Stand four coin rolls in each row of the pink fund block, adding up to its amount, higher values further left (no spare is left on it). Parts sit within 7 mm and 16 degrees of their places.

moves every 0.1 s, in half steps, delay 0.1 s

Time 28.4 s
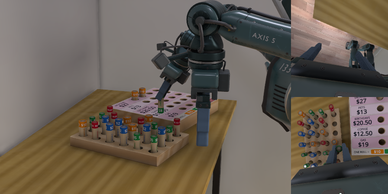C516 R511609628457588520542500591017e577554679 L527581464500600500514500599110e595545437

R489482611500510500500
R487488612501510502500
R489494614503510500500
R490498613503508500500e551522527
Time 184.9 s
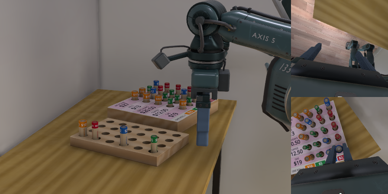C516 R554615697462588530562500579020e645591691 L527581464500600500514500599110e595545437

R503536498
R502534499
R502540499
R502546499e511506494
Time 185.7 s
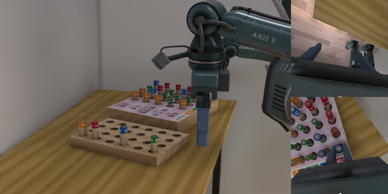C516 R554629697463588530562500579020e648592689 L527581464500600500514500599110e595545437

hold
hold
R500500500500500500512
hold
hold
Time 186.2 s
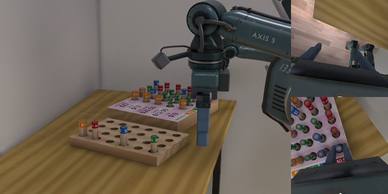C516 R554629697462588530562500579030e648592689 L527581464500600500514500599110e595545437

hold
R500490500
R500470500
R499448498
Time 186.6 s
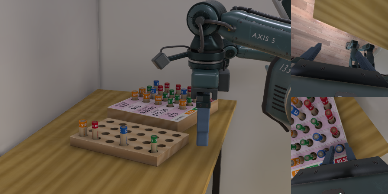C516 R554628697462588530562500579032e648592689 L527581464500600500514500599110e595545437

R499430498
R505418494
R515410481e479498509
R524418469500502500540e480500507
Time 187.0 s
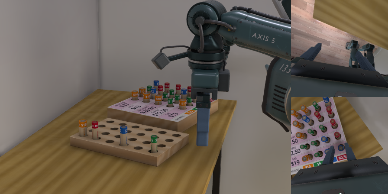C516 R555613696462588530562500579032e644591691 L527581464500600500514500599110e595545437

R528436464500502500540e486500505
R528458464499500498540e492498503
R521474471499500498540e495502504
R514488482500500500540
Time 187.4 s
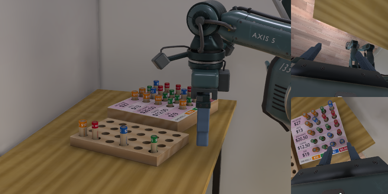C516 R560601689462588530562500578051e643591691 L527581464500600500514500599110e595545437

R505496494500500500540
R502498499500500500540
R500500500500500500532
hold
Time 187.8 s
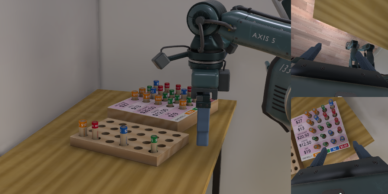C516 R562599687463588530562500578087e642591692 L527581464500600500514500599110e595545437

hold
hold
hold
hold
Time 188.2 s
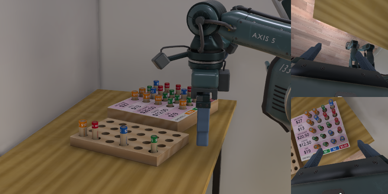C516 R562599687462588530562500578110e642591692 L527581464500600500514500599110e595545437

hold
hold
hold
hold
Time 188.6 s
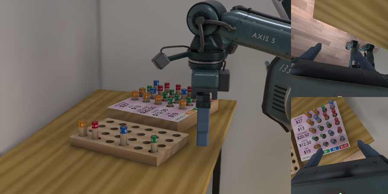C516 R562599687462588530562500578110e642591692 L527581464500600500514500599110e595545437

hold
hold
hold
hold
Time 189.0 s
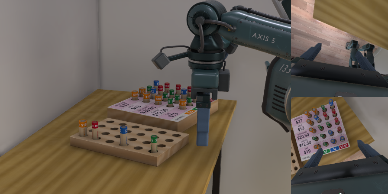C516 R562599687462588530562500578110e642591692 L527581464500600500514500599110e595545437

done
